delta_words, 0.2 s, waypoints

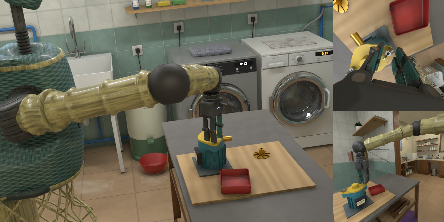R 111 756 1666, 0 100 0, -62 0 -79, 32. Camera 934, -3 36 93, 100 9 0

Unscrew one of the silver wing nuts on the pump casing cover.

R away 1 ccw 7 close 32
